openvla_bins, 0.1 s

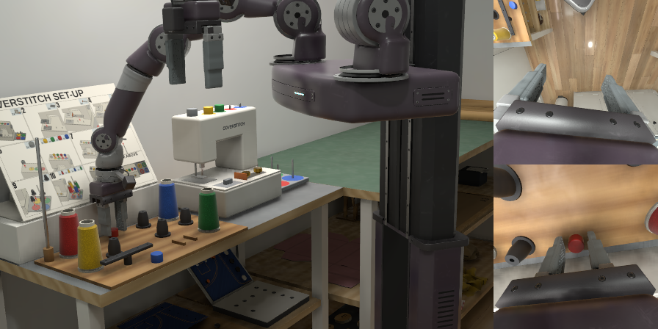R -326 156 1622, 3 97 23, -61 20 -77, 39. L -85 -141 1085, 3 97 22, 63 15 -76, 94. Base. Camera 537, -3 -97 -23

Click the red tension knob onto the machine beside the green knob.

128 128 128 128 128 128 106 128 128 128 128 128 128 255 128 128 128
